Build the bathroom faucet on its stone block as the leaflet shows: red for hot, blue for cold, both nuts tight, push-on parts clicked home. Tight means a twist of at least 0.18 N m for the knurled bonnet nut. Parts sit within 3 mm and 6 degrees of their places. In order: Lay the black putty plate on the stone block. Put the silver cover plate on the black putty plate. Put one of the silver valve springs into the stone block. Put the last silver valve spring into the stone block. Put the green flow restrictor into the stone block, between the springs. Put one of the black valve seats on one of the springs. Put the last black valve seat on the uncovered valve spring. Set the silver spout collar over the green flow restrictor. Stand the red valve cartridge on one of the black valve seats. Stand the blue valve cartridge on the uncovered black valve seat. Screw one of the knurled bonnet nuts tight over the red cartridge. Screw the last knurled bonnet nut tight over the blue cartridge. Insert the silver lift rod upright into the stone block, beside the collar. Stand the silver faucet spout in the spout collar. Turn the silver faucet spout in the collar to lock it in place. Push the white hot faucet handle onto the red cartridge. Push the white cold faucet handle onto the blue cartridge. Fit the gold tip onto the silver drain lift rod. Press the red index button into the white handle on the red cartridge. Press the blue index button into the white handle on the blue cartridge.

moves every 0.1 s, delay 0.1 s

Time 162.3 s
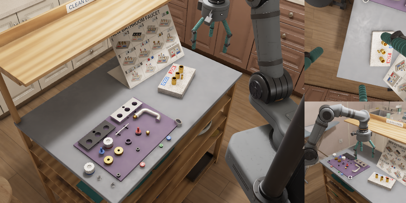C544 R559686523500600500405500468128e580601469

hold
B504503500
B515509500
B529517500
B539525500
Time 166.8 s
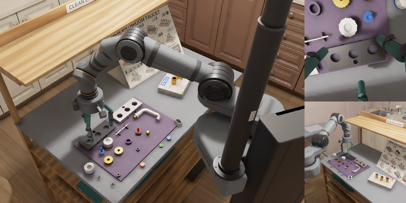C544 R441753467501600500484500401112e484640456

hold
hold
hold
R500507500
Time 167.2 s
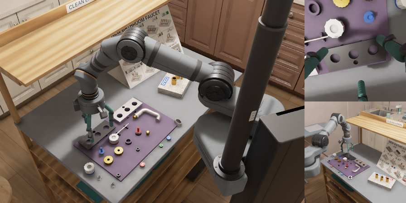C544 R441753467500600500483500401112e484640456

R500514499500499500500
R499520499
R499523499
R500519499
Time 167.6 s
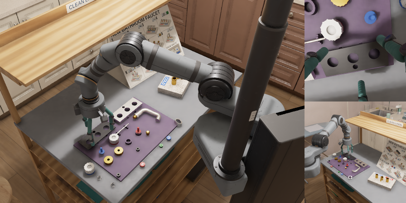C544 R441759466500600500484500401112e483644456

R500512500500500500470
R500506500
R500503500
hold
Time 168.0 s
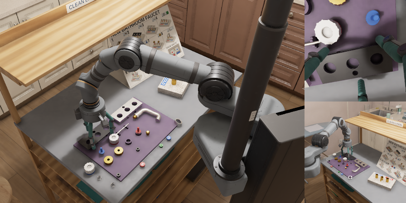C544 R441764466500600500484500401101e482649456

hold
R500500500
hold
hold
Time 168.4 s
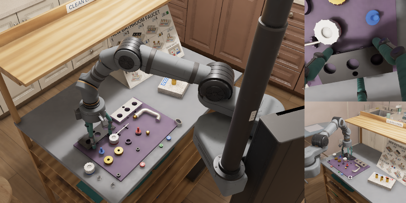C544 R441764466500600500484500401095e482649456

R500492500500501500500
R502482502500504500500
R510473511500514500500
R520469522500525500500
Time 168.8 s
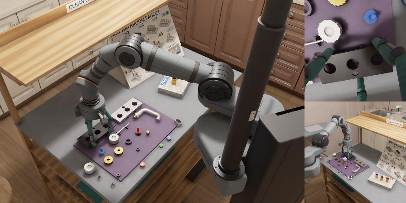C544 R442758468500600500475500403094e484643457

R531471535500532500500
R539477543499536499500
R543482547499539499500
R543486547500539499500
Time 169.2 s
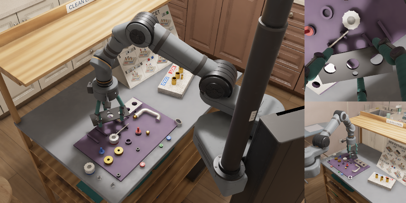C544 R455748482499600500435499424094e492632466

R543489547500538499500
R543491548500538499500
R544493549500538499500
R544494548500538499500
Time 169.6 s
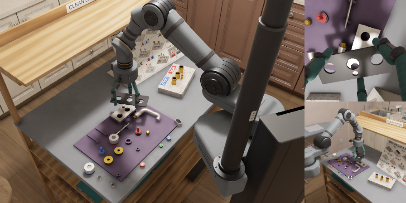C544 R474743503500600500404500473094e504625480

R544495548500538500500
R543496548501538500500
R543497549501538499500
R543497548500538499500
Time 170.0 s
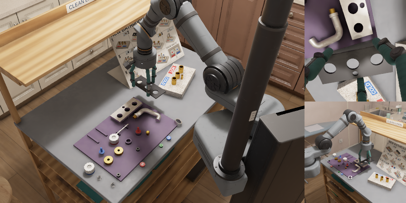C544 R493741524499600500405499530094e518623493

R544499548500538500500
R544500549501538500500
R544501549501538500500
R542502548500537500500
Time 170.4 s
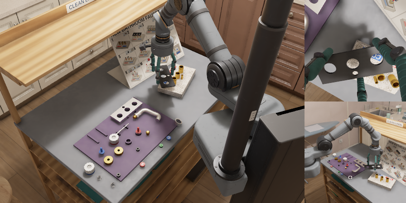C544 R512741545499600499437500578094e531627505

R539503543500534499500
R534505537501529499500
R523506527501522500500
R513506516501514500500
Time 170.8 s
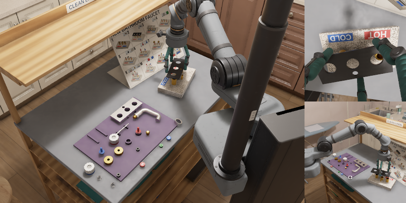C544 R529742563500600499481501598094e543635516

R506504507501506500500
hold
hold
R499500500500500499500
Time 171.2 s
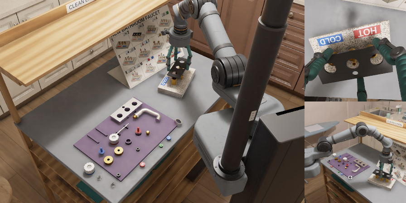C544 R531744566499600500489500599094e546638518

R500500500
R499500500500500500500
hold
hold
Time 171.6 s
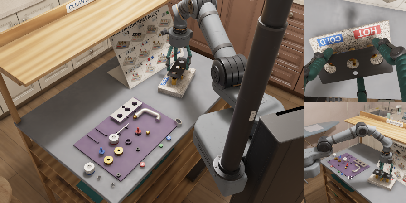C544 R531744566500600500490500599094e546638518

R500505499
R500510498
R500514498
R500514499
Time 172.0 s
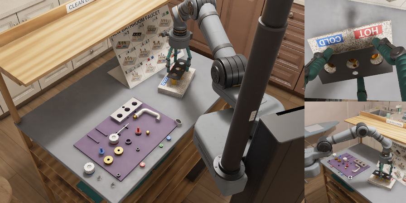C544 R531748565500600500489500599094e545640519

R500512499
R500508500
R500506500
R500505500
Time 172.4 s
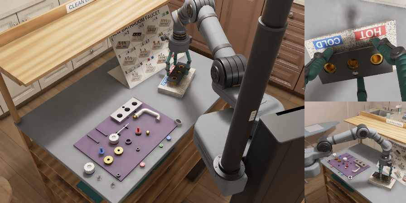C544 R531751565500600500489500599094e545643519

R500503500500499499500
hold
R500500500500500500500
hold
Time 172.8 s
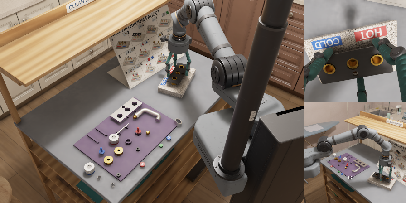C544 R531753565501600500489500599094e544644519

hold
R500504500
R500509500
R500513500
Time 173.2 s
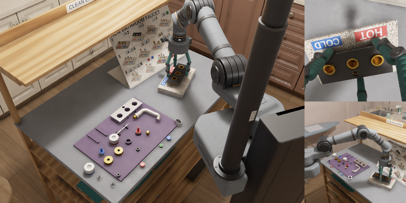C544 R531755565500600500489500599094e545645520

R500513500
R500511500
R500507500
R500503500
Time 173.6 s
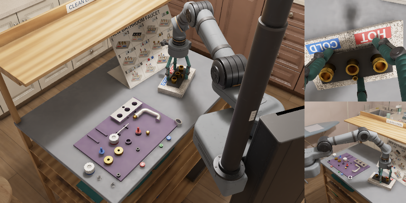C544 R531759565500600500489500599094e544648521

hold
hold
R500501500499500500510
hold
hold
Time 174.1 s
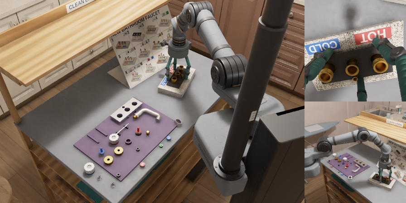C544 R531759565500600500489500599097e544649521

hold
R500495500
R500487500
R498477497500496500500
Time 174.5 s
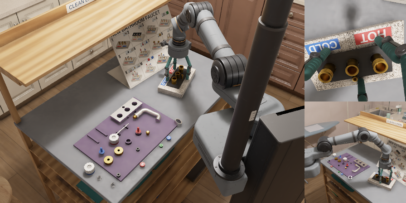C544 R531758565500600500489500599104e545647520

R494469493500489500500
R486471486500477500500
R476482476500465500500
R469492469500457500500
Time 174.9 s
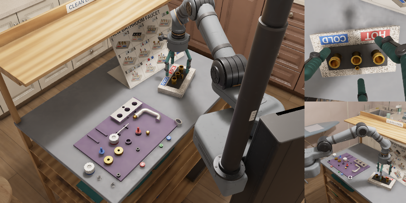C544 R528747562500600500471500596104e543638517

R467497467500455500500
R467498466499455500500
R468499467499456500500
R468501467499456500500
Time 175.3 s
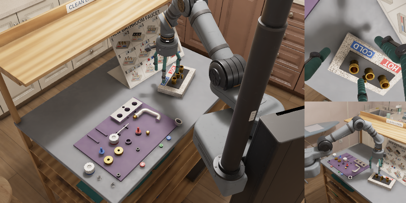C544 R512745546500600500414500551104e532630508

R467502467500455500500
R467503466500455500500
R468503467499456500500
R468504467499456500500
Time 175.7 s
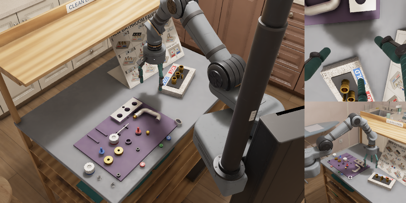C544 R498746532500600501401500486104e522628500

R468505467499455500500
R467506467499455500500
R468508468500455501500
R470509470500458501500
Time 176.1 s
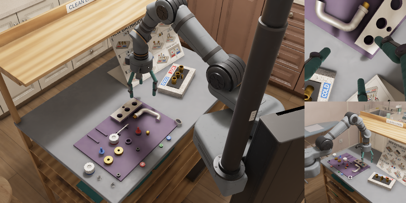C544 R484748518501600500432500427104e512630492

R474510473499462500500
R480511480499470500500
R488512487500479501500
R494508494500488501500
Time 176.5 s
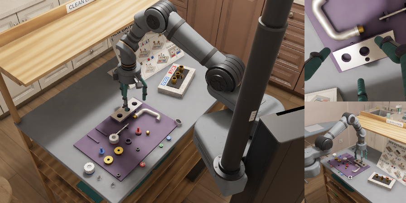C544 R474752508501600500474500403104e506633487

hold
hold
hold
R500505500
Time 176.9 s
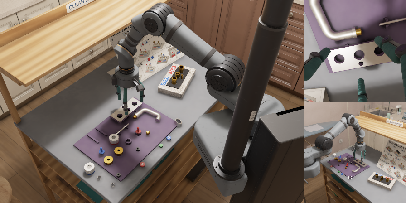C544 R473754506500600500485500401104e504635486

R501511500
R500516500
R500517500
R500514500
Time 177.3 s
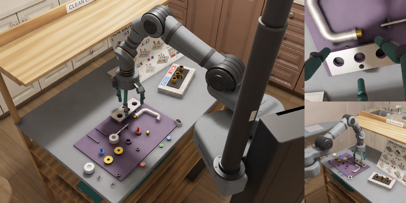C544 R473758506500600500484500401104e503638487

R500509500500500500470
R500505500
hold
hold
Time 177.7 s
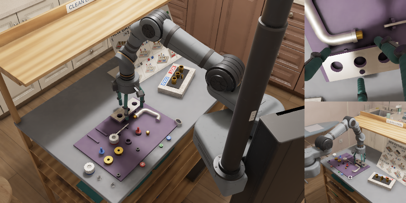C544 R473763506500600500484500401099e502641488

hold
hold
R500493500500501500500
R501484500500504500500
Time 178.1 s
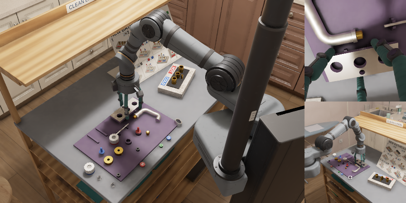C544 R473763506500600500484500401087e502641488

R504476504500515500500
R510472509500527500500
R517472517500536500500
R524474524500541500500
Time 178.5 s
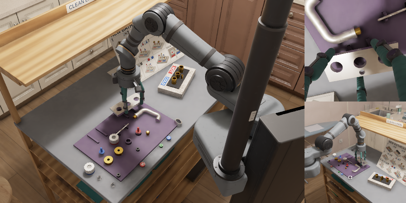C544 R475754508500600500463500407086e506634487

R529479528500543500500
R531484530500543500500
R531488530500542499500
R531490530500542499500
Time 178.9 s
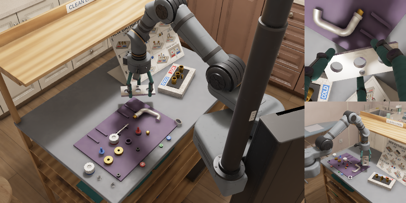C544 R487744520499600500415500447086e516626493

R531492531500543500500
R532493532500543500500
R532494532500543500500
R532496532501543500500
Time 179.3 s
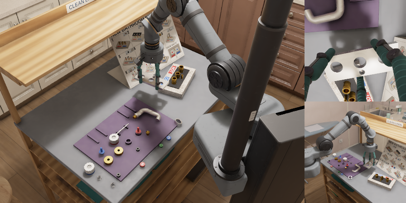C544 R502740535500600499402500517086e528625502

R532498532501543499500
R532499532500543499500
R532500531500542500500
R532501531501541500500
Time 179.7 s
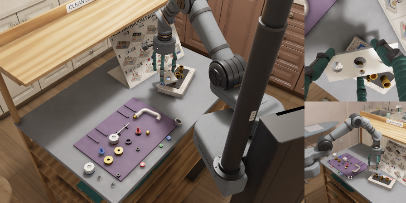C544 R516740548500600499432500574086e537628509

R529503528501538500500
R523505524501533500500
R515507516501523500500
R509507509501515499500
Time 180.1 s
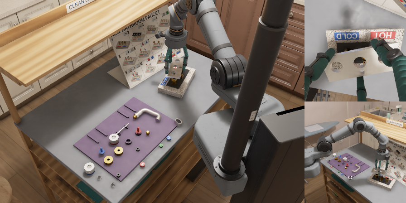C544 R527741559499600500475500597086e543632514

R504503504501507499500
R501500501500502500500
hold
hold
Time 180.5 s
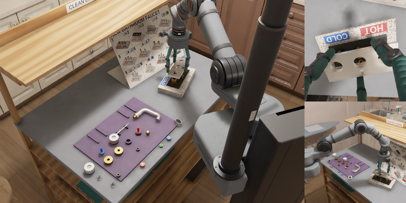C544 R529743561500600500489500599086e544634516

R500508500
R500515500
R499516501
R500512500
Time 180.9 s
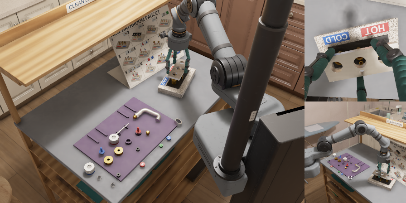C544 R529746561500600500489500599086e544636517

R500509500
R500507500
R500504500
hold
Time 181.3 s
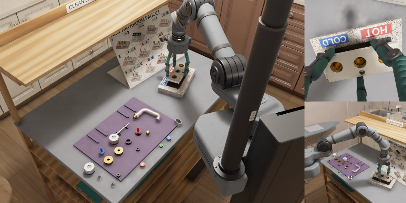C544 R529751561500600500489500599086e544640518

hold
hold
R500504500
R500509500
R500512500
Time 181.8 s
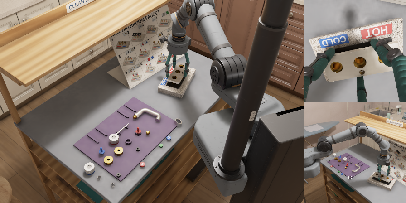C544 R529752561500600500489500599086e544641518

R500511500
R500509500
R500505501
R500502500
